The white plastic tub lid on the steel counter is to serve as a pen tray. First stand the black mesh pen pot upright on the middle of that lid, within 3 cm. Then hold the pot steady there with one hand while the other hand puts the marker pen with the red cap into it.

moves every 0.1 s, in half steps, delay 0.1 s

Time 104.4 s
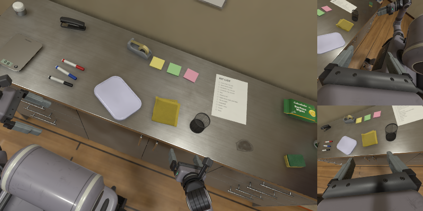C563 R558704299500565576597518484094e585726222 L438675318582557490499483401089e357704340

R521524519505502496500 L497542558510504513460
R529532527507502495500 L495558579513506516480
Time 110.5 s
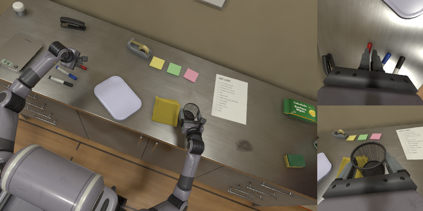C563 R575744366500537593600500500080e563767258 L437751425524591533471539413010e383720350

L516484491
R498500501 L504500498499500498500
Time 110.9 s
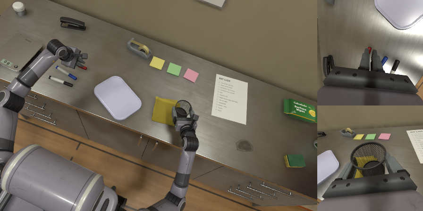C563 R571744367497537593600500503080e562767259 L439748423528591532474539412010e383720350

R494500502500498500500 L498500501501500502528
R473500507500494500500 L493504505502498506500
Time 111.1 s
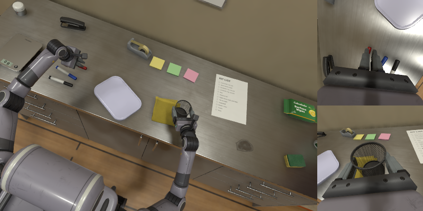C563 R570744367497537593600500503080e562767260 L439748423527591532473539412010e383720350

R446498517500488500500 L485508511504498509500
R416498527500482500500 L476514519506496515500
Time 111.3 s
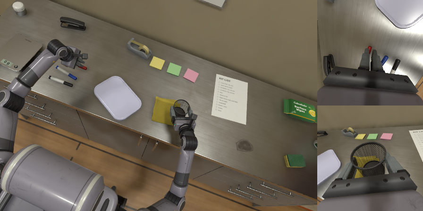C563 R565744369493537593600500507080e561767261 L438749424524591534473540412025e383720350

R397498533500478500500 L472516521507496517500
R386500534500476500500 L476514519506496515500
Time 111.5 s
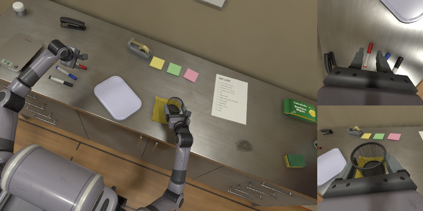C563 R555744373486538592599500515080e559767265 L435751427518591536472540413038e383720350

R386498534502474499500e465502545 L481508512505498511500
R384498535503474501500e461500547 L492504506
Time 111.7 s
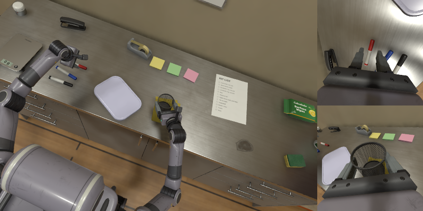C563 R543744376478537590597500524080e555768270 L433752428514591538471541413038e384719350

R386498534501474502500e461496547
R386498534500474500500e462492549
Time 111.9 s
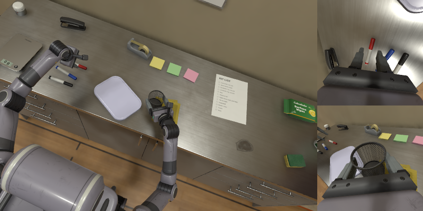C563 R530744380469537588594500533080e551767275 L433752428513591538471541414038e384719350

R388500533500474500500e460490548
R386498534500474500500e457486547
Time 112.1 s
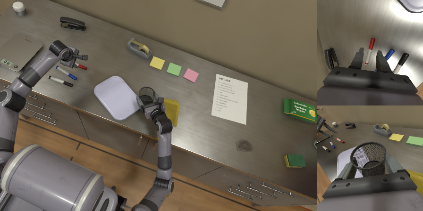C563 R519744384461537584591500542080e547766280 L433752428513591538471541414038e384720350

R388498533500476500500e453482548
R388498533500476500500
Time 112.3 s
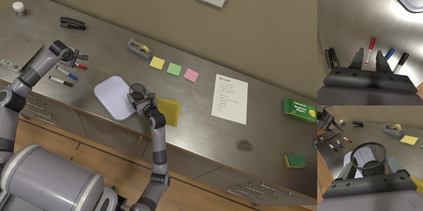C563 R507744387454538580587500550080e542764285 L433752428513591538471541414038e384719350

R392504531501476502500
R413522525501480502500
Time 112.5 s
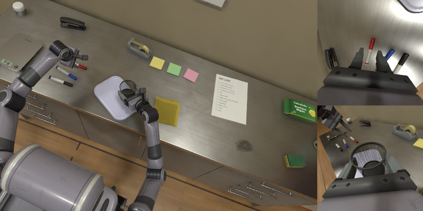C563 R495744391446537576582501558080e537762290 L433752428513591538471541414038e384719350

R439542515502486499500
R471548508
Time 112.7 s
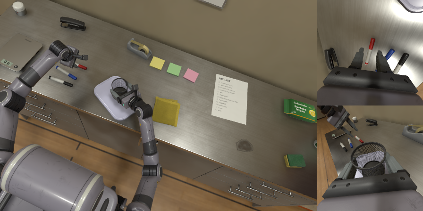C563 R488748393442537573578500562080e534762291 L433752428513591538471541414038e384719350

R491544504500498500500
R500526500
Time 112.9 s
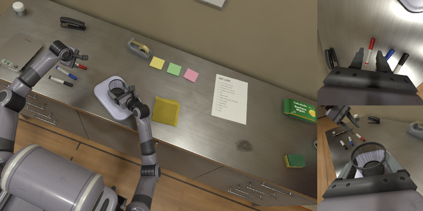C563 R487753394442537572578500563080e533764290 L433752428513591538471541414038e384719350

hold
hold
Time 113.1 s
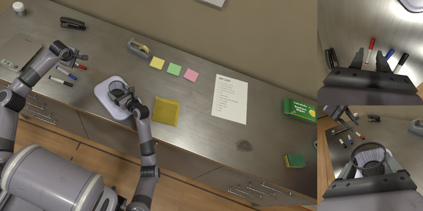C563 R487755393442537572578500563080e533764290 L433752428513591538471541414038e384719350

hold
R500502500
R500506500
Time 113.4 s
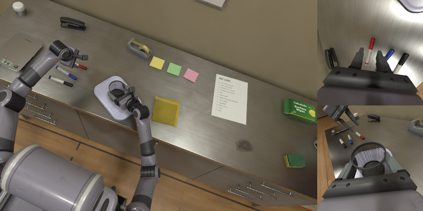C563 R487755393442537572578500563080e533764290 L433752428513591538471541413038e384719350

R500508500
R500510500
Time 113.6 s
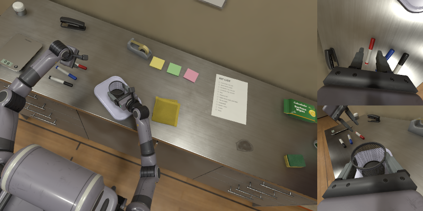C563 R487755393442537572578500563079e533764290 L433752428513591538471541414038e384719350

R500500500500500500500
hold
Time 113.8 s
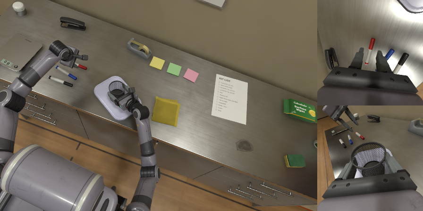C563 R487755393442537572578500563079e533764289 L433752428513591538471541414038e384719350

hold
hold
hold
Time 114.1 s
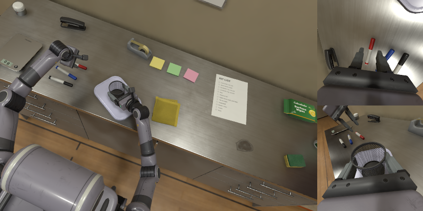C563 R487755393442537572578500563079e533764289 L433752428513591538471541414038e384719350

hold
R499500498 L504516505500502500484
R499502498 L508534509500504500500
L514556513498506501500
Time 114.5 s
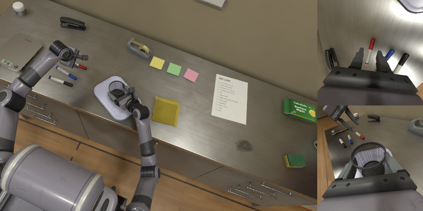C563 R487755393442537572578500563079e533764289 L433754429514591538470541414038e385721350

L516566517498506501500
L514562518498506501500
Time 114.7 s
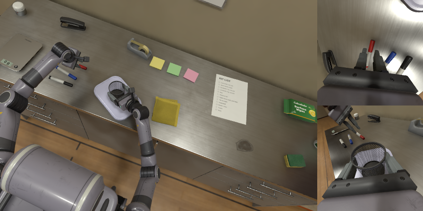C563 R487755393442537572578500563079e533765289 L435761430514592537468540414022e388723351

L510550518
L506534515
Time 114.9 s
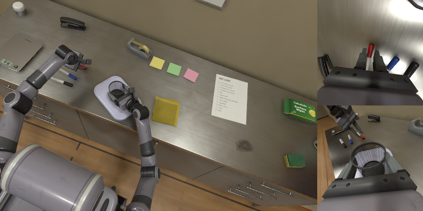C563 R487755393442537572578500563079e533765289 L436767432515592536466539415022e392724351

L504522509
L502510506
